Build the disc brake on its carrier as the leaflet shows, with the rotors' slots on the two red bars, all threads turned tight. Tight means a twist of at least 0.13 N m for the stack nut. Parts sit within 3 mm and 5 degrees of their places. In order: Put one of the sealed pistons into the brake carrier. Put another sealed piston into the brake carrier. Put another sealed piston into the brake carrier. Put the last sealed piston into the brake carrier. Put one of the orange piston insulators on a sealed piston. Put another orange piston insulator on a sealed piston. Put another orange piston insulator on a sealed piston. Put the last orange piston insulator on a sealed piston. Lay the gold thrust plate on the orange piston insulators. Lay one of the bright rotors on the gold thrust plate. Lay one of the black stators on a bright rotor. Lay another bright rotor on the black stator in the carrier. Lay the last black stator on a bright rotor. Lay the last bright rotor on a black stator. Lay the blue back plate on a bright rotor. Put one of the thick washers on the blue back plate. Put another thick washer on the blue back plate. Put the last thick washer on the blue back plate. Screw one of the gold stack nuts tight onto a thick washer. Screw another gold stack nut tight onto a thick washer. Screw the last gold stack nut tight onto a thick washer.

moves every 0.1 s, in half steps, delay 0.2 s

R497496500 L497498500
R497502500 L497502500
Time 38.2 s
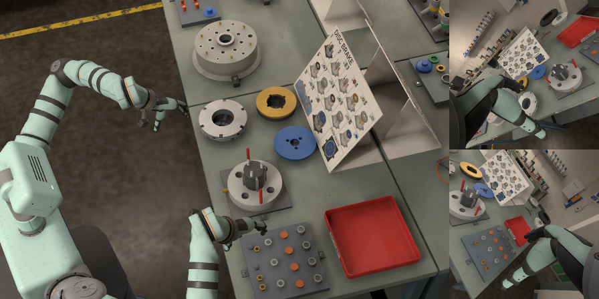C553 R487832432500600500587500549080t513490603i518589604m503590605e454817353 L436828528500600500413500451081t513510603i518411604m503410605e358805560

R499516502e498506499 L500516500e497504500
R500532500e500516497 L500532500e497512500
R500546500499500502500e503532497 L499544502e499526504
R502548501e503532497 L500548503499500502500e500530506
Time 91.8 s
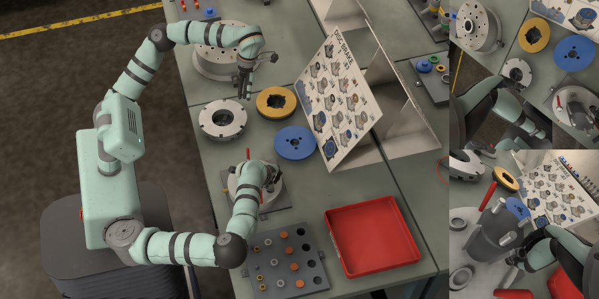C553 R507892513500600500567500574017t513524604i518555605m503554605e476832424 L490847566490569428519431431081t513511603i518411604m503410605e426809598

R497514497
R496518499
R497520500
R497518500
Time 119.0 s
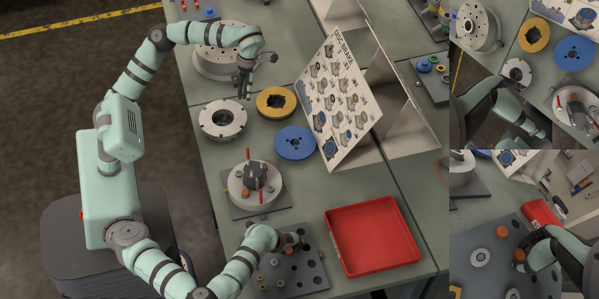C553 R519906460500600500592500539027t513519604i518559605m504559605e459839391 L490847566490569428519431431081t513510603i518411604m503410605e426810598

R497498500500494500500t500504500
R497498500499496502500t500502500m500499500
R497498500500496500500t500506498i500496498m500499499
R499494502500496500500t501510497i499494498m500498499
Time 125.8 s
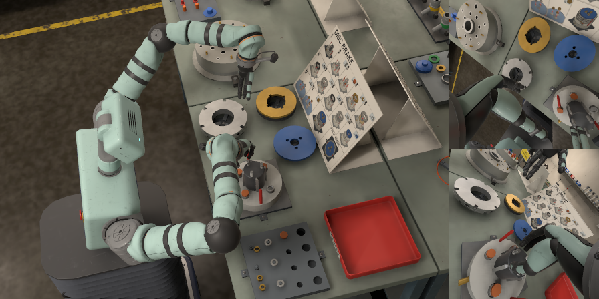C553 R487870520500600500564500577034t512516604i517563605m503563605e473821429 L490847566490569428519431431081t513510603i518411604m503410605e426810598

R556506405498528499500
R555520410498526499500
R551536417500526500500
R547554424500524500500
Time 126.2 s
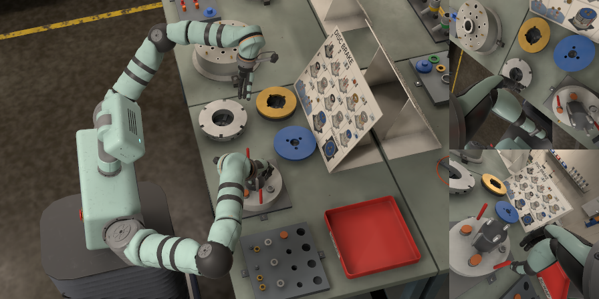C553 R499871500500600500578500562034t512516604i517563605m503563605e468822413 L490847566490569428519431431081t513510603i518411604m503410605e426810598

R542568430498520499500
R537576439498518499500
R530576447498516499500
R524568457498514499500
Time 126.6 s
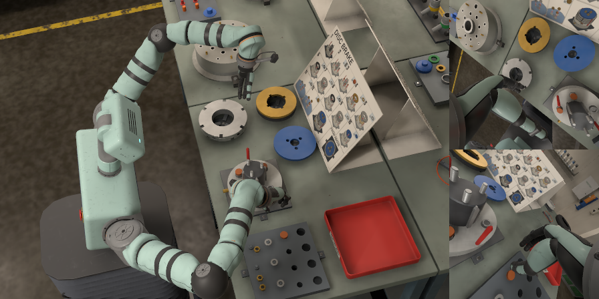C553 R510884483500600501588500548034t512516604i517563605m503563605e465829403 L490847566490569428519431431081t513510603i518411604m503410605e426810598

R518554468498510499500
R509536481500506500500
R502520491
R500508497e503498505
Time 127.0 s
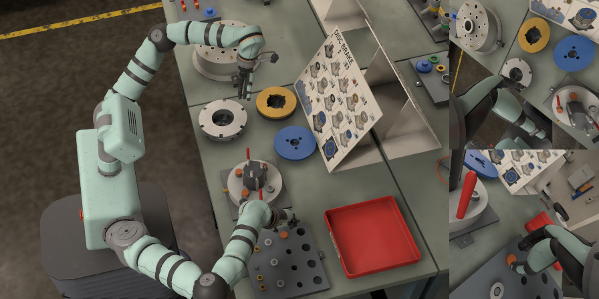C553 R515899475500600500592500540034t512516604i517563605m503563605e464835399 L490847566490569428519431431081t513510603i518411604m503410605e426810598

Re505496510
hold
hold
hold
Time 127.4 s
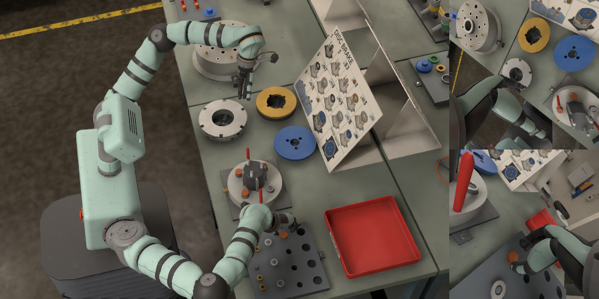C553 R516901474500600500592500539034t512516604i517563605m503563605e465836399 L490847566490569428519431431081t513510603i518411604m503410605e426810598

hold
R499504502t500501500
R497510500t501506500i500497500m500498500
R497518500t500502500i500498500
R498522499t500502500m500499500
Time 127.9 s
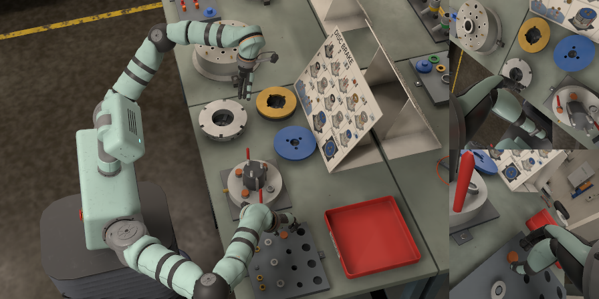C553 R516901474500600500592500539034t512516604i517563605m503563605e465836399 L490847566490569428519431431081t513510603i518411604m503410605e426809598

R498516499t500499500i500499500m500499500
R497508500
R497504500
hold
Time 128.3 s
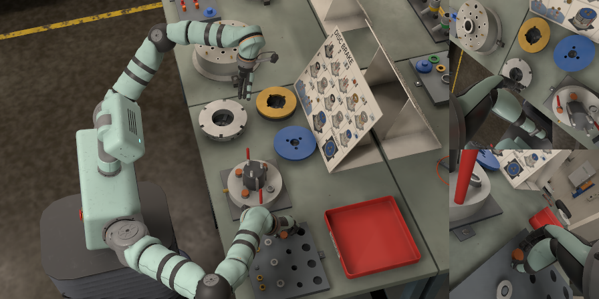C553 R516906474500600500592500539029t513519604i517561605m503561605e466838399 L490847566490569428519431431081t513510603i518411604m503410605e426810598

hold
hold
Rt500504500i500496500m500495500
R497498500500496500500
R498498499500494500500i500495500m500495500
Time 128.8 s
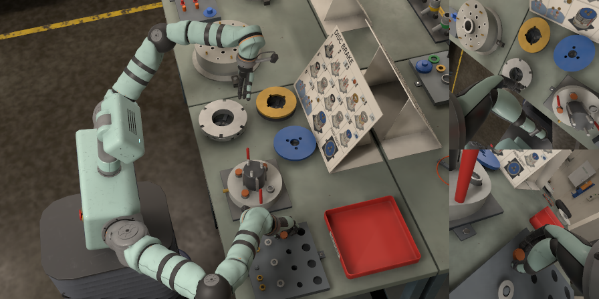C553 R516906474500600500592500539028t513519604i517560605m503560605e466839399 L490847566490569428519431431081t513510603i518411604m503410605e426810598

R498498499500494500500t500504500i500495500m500496500
R498498499500494500500t500501500i501500500m501500500
R497498500500496500500t500504499i500498499m500499499
R497492500t500508498i500495499m500498499
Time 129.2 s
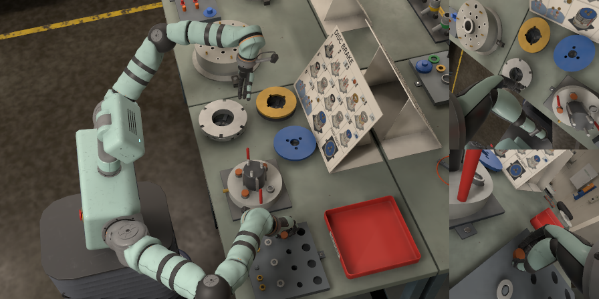C553 R516906474500600500591500542020t513522604i517556605m503555605e466839399 L490847566490569428519431431081t513510603i518411604m503410605e426810598

R497486500t501510497i500494498m500497499
R499474502
R496464505500498500500t501509498i499493498m500496499
R495450515498494499500
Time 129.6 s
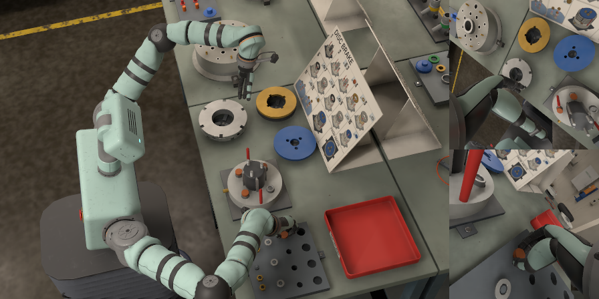C553 R516905474500600500590500544018t513524604i518555605m503554605e465838398 L490847566490569428519431431081t513510603i518411604m503410605e426810598

R492438527500492500500
R486428546500488500500
R482422564500484500500
R479422579500478500500
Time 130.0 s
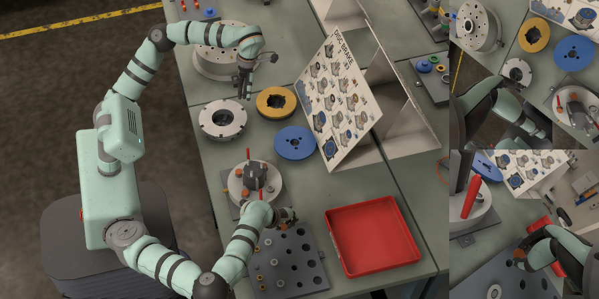C553 R515895477500600500588500547017t513524604i517555605m503554605e464834399 L490847566490569428519431431081t513510603i518411604m503410605e426809598

R478430589500474500500
R477450594500474500500
R477476591500476500500
R480514575501478498500
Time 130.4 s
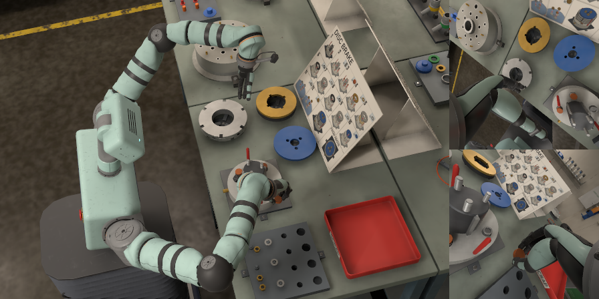C553 R511879494500600500579500561017t513524604i517554605m503554605e468828409 L490847566490569428519431431081t513510603i518411604m503410605e426809598

R485544556501484498500e526522544
R491562532503490500500e520526528
R494562513e517530514
R495548503
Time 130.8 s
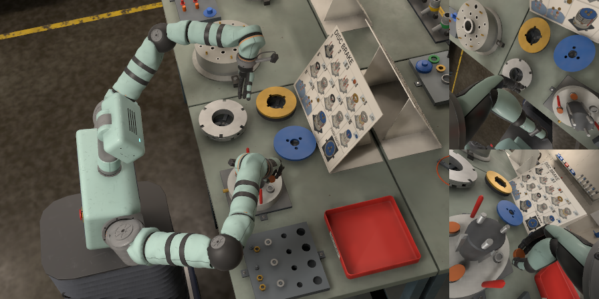C553 R507882511500600499569501573017t513524604i517554605m503554605e474828422 L490847566490569428519431431081t513510603i518411604m503410605e426810598

R496530499500500500500
R497512497
R498502499
hold
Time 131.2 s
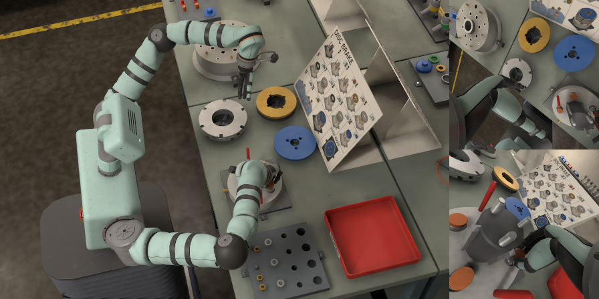C553 R507893513500600500567500574017t513524604i517554605m503554605e477833424 L490847566490569428519431431081t513510603i518411604m503410605e426809598

hold
hold
R498500499504500501500
R497506497509500502500
R498510496509500502500
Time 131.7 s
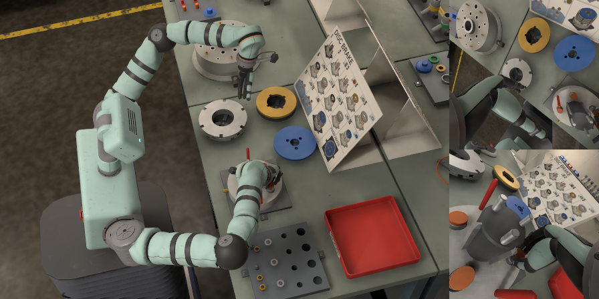C553 R507893513500600500567500574017t513524604i517554605m503554605e477833424 L490847566490569428519431431081t513510603i518411604m503410605e426809598

R500512497507500501500t499509497
R498510499504500501500
R497506500
hold
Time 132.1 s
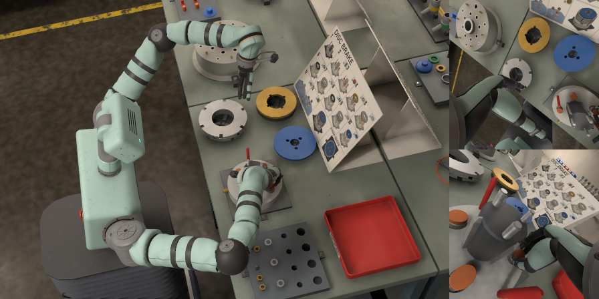C553 R507896513498600506567497574017t513524604i517554605m503554605e477837421 L490847566490569428519431431081t513510603i518411604m503410605e426809598

hold
hold
hold
hold
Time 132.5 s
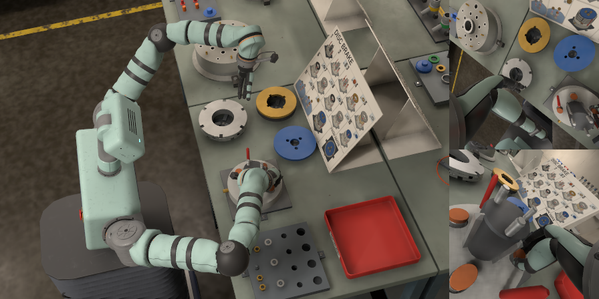C553 R507897513498600506567496574017t512524604i517554605m503554605e477837421 L490847566490569428519431431081t513510603i518411604m503410605e426809598

R497498500500502500500t500505499i500497499m500499499
R497498500500504500500t499500500i500499500m500499500
R498498499500506500500t500499500i500501500m500501500
Rt500498500i500502500m500502500
R496490499500502500500t500498500i500502500m500503500
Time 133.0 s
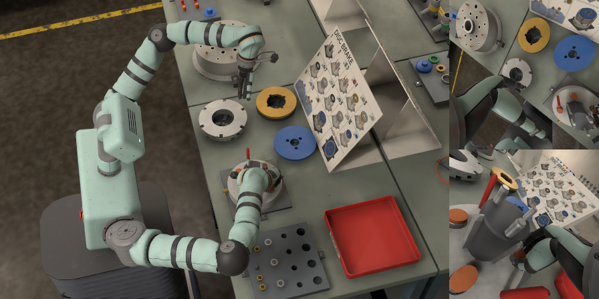C553 R507897513498600506569497572019t512523604i517555605m503554605e477837422 L490847566490569428519431431081t513510603i518411604m503410605e426809598

R496476499t500497500i500503500m500503500
R498454499498500499500t501492500i500509500m500509500
R498434499t501486500i500514500m500514500
R497418500496498499500t501482500i500517500m500518500
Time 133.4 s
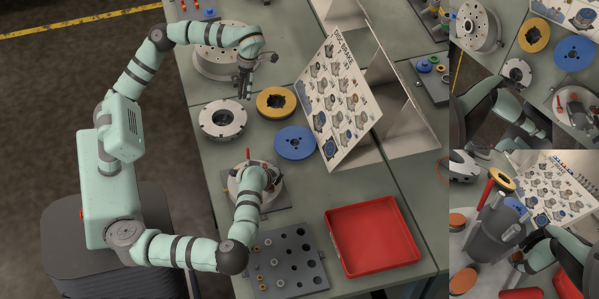C553 R507894513498600506570497571025t512520604i517558605m503558605e477836421 L490847566490569428519431431081t513510603i518411604m503410605e426809598

R497408500494496498500t500481500i500517500m501518500
R497406500494496498500t500482499i500517499m501518500
R497416500494496498500t500487499i500513499m500514500
R497436500m500508500
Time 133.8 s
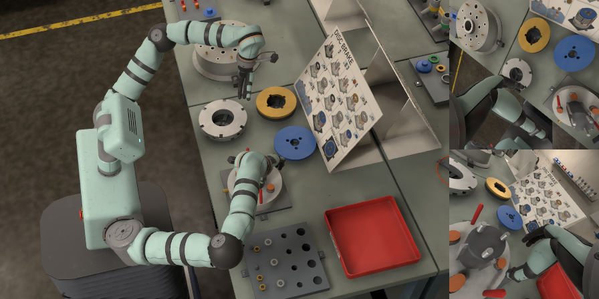C553 R507876513500600503569498573066t513500604i517579605m503579605e474828422 L490847566490569428519431431081t513510603i518411604m503410605e426809598

R497458500497498500500
R497478500
hold
hold
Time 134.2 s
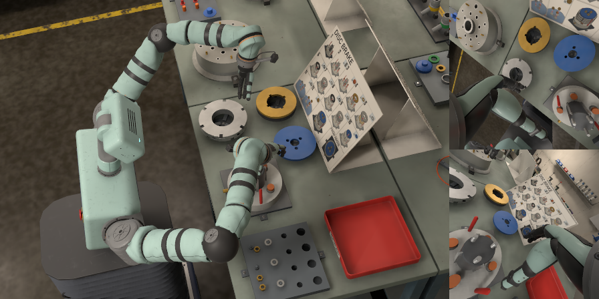C553 R507864513500600500567500574080t513490603i518589604m503589605e472821423 L490847566490569428519431431081t513510603i518411604m503410605e426809598

R498498499
hold
B505506502
B513516504
B521526507
B527535509
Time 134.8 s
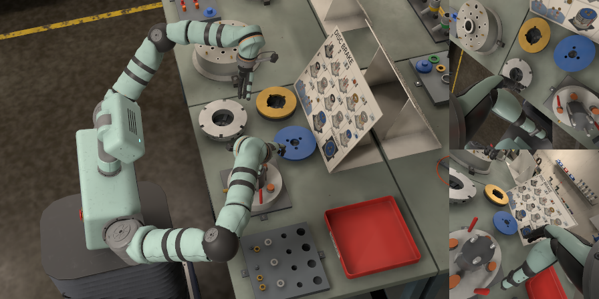C553 R507863513500600501567499574080t513490603i517589604m503589605e472821425 L490847566490569429519431430081t513510603i518411604m503410605e427809599

B532543511
B535546512
B536547512
B535545512
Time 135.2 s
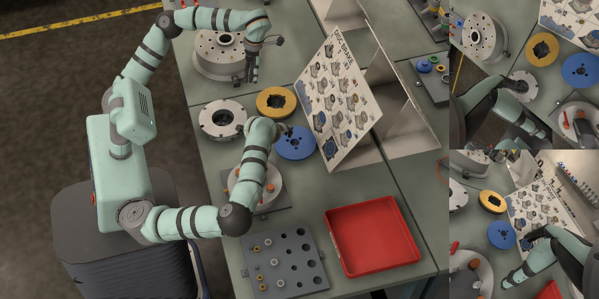C553 R515864535500600500565500576080t513490603i517589604m503589605e482821445 L497848587492569428522431431081t513510603i518411604m503410605e432810618

B531540511
B525532509
B518523506
B509512503
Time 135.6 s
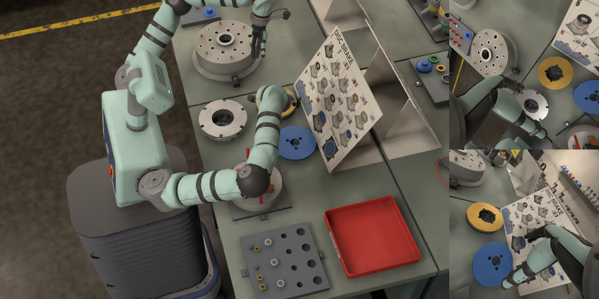C553 R524864563500600500562500578080t513490603i517589604m503589605e494821471 L504847615494569428524430432081t513510603i518411604m503410605e437809642

hold
hold
hold
hold
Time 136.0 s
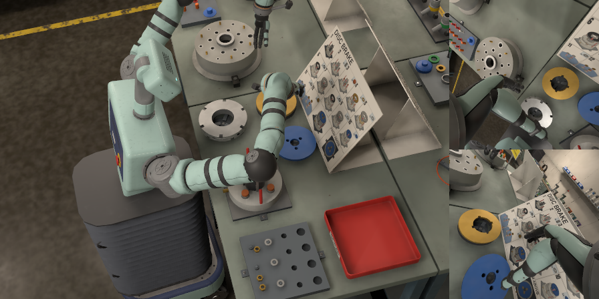C553 R526864572500600500561500579080t513490603i517589604m503589605e497821479 L505847624495569428525430432081t513510603i518411604m503410605e439809650

hold
hold
hold
hold
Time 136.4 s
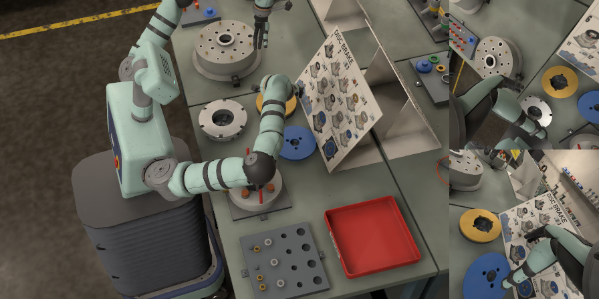C553 R526864571500600500561500579080t513490603i517589604m503589605e497821479 L505847623495569428525431432081t513510603i518411604m503410605e439810650

hold
Lt503502500i500497499m500497500
Lt515508496
Li500498499
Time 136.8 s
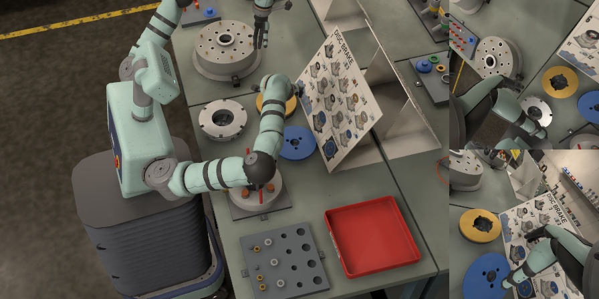C553 R526864571500600500561500579080t513490603i517589604m503589605e497821479 L505847622495569428524431432081t513510603i518411604m503410605e439809650

Lt513505497
Lt510502498
Lt509501498
Lt512501497
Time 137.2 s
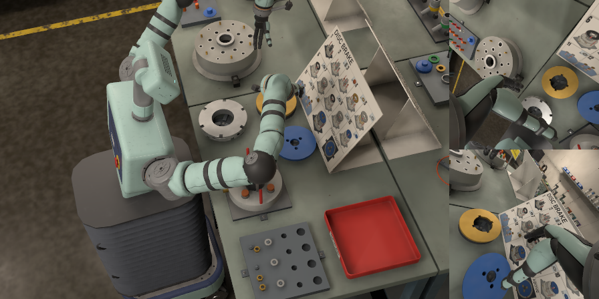C553 R526864571500600500561500579080t513490603i517589604m503589605e497821479 L505847623495569428525431432081t528518600i518409603m503408605e439809650

Lt513500496
Lt513500496
Lt513499495
Lt512499495
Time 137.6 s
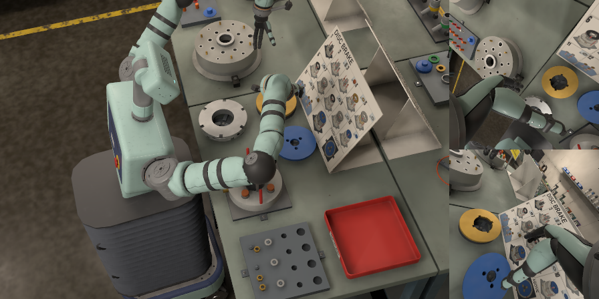C553 R526864571500600500561500579080t513490603i517589604m503589605e497821479 L505847623495569428525431432081t539518597i518408603m503408605e439809650

Lt512499494
Lt512498494
Rt511497499i501503499m500503500 Lt512497493
Rt514492497 Lt512497492
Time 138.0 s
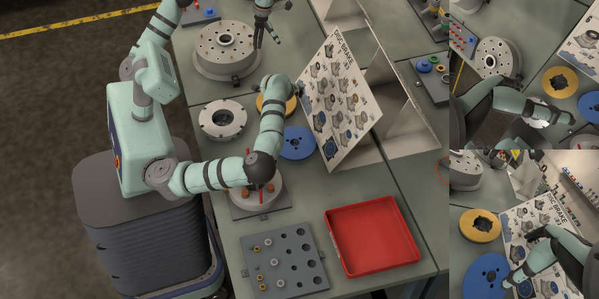C553 R526864571500600500561500579080t513490603i517589604m503589605e497821479 L505847623495569428525431432081t557517591i518408603m503408605e439809650

Rt514492496 Lt511497492
Rt513495496 Lt510497492
Rt513498497 Lt509497492
Rt510499498 Lt509496491
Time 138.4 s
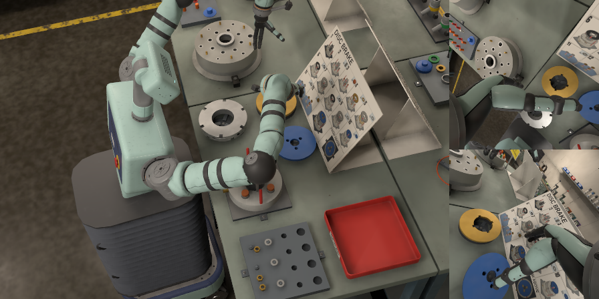C553 R526864571500600500561500579080t525484601i518592603m503592605e497821479 L505847623495569428525431432081t572514581i518408603m503408605e439809650

Rt510500497 Lt509496491
Rt513500496 Lt508496491
Rt513500495 Lt508496490
Rt511501496 Lt507495489
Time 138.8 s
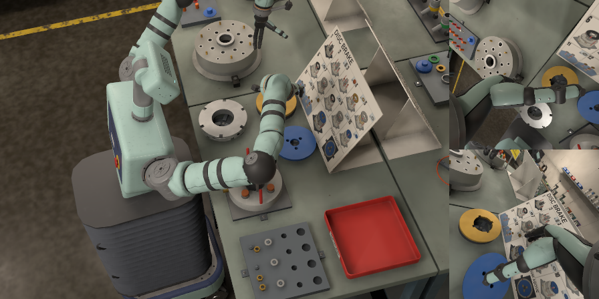C553 R526864571500600500561500579080t539482598i518592603m503592605e497821479 L505847623495569428525431432081t584509571i518408603m503408605e439809650

Rt512502495 Lt507495490
Rt511502494 Lt506495490
Rt512502493 Lt505496491
Rt511502493 Lt502499496
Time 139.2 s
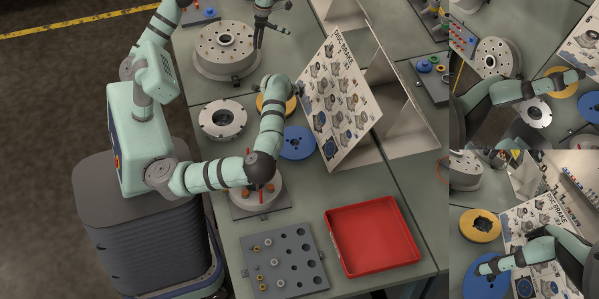C553 R526864571500600500561500579080t555483592i518592603m503592605e497821479 L505847623495569428525431432081t594504558i518408603m503408605e439809650

Rt508501495 Lt504495490
Rt509502494 Lt503496492
Rt510503492
Rt511504491
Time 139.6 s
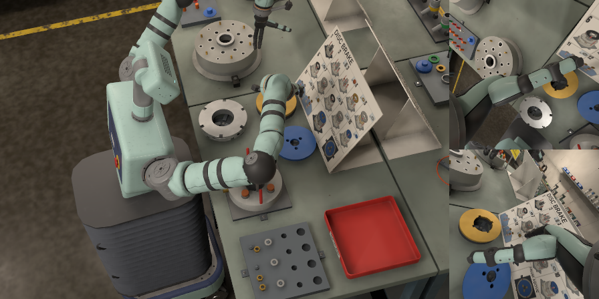C553 R526864571500600500561500579080t569485584i518592603m503592605e497821479 L505847623495569428525431432079t599500549i518408603m503408605e439809650

Rt510504490
Rt509504490
Rt508504490
Rt507504492
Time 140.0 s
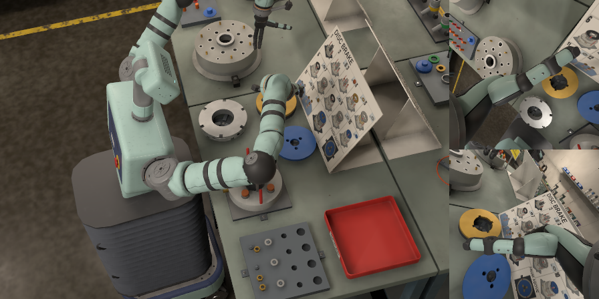C553 R526864571500600500561500579080t581489574i518592603m503592605e497821479 L505847623495569428525431432076t601497542i518408603m503408605e439809650

Rt507504491
Rt507504490
Rt507505488
Rt506506488
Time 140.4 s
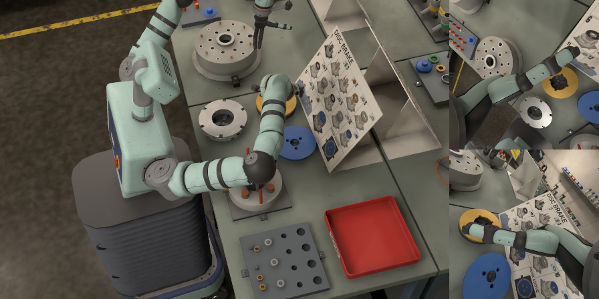C553 R526864571500600500561500579080t591494562i518592603m503592605e497821479 L505847623495569428525431432076t601497542i518408603m503408605e439809650

Rt505506488
hold
hold
Rt501501498 L497498497
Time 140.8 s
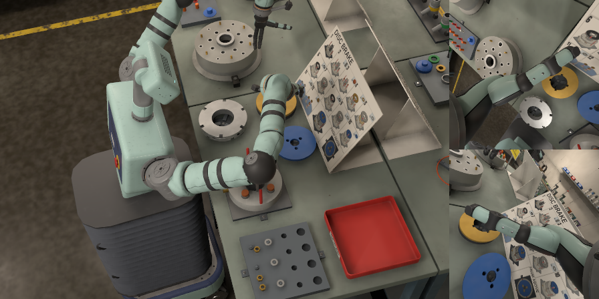C553 R526864571500600500561500579078t599501547i518592603m503592605e497821479 L505847623495569428525431432076t601496542i518408603m503408605e439809650

hold
hold
hold
hold
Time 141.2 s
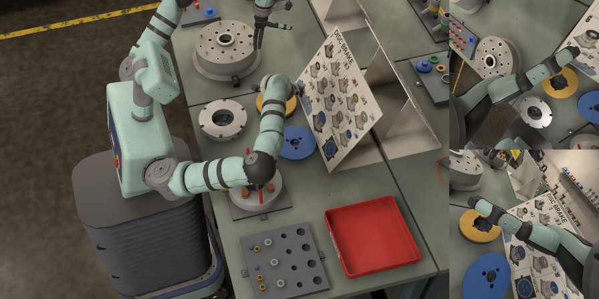C553 R526864571500600500561500579076t601503543i518592603m503592605e497821479 L505847622495569428525431432076t601496542i518408603m503408605e439810650

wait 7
R499496502500506503500 L504504498
R498496506499516507500 L511516499
R496498510499528513500 L521530500500502500500
R497498516500540518500 L528544501500504500500
R499498520497552524500 L533560502
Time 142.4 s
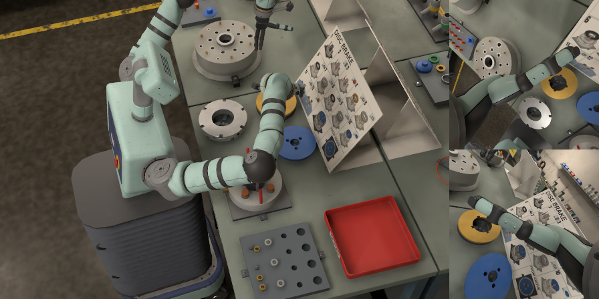C553 R526864571497600500566502575076t601503542i518592603m503592605e497820481 L507849622495569428524431432076t601496542i518408603m503408605e440811650

R496498523498562527500 L531572501500502500500
R496498526498568530500 L523576498
R496496526499568531500 L513576498
R495498524499568531500 L504576501500500497500
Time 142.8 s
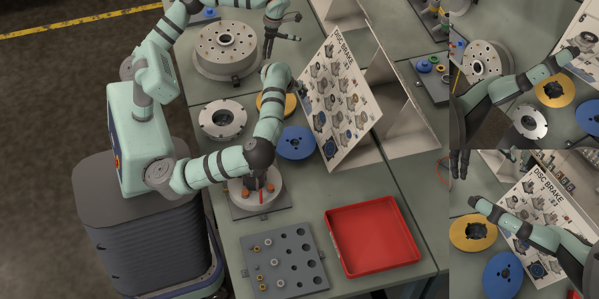C553 R525864575482598502585514551076t601503542i518592603m503592605e497818490 L513860623493569428523431432076t601497542i518408603m503408605e448818649

R493498523497568531500 L498570499
R493498523497570531500 L497560497501500498500
R493500523498570530500 L497548497
R492500522498568530500 L498532499
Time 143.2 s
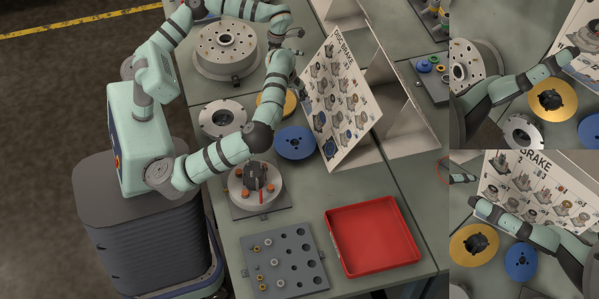C553 R524864582461590518591540495076t601503542i518592603m503592605e497817503 L516880623493569428522430432076t601496542i518408603m503408605e450826652

R492500522499568531500 L498518499
R492498522499568531500 L497506497
R493500520499568531500
R491508519499562528500
